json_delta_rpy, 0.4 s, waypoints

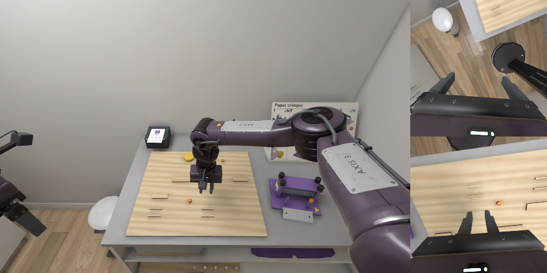R 553 -173 100, -1 0 -100, 35 94 0, 28. L 453 272 351, 0 0 -100, -71 -70 0, 110. Base. Camera 138 -27 736, 73 -25 -64, -32 -95 0

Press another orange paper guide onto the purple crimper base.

{"right": {"position": {"x": 26.4, "y": 64.3, "z": -43.1}, "rotation": {"roll": -0.2, "pitch": -0.4, "yaw": 1.3}}, "left": {"position": {"x": 0.5, "y": 1.8, "z": -0.6}, "rotation": {"roll": -0.1, "pitch": 0.0, "yaw": 0.0}}, "base": {"forward": 0.1, "left": 0.0, "turn_left": 0.0}}
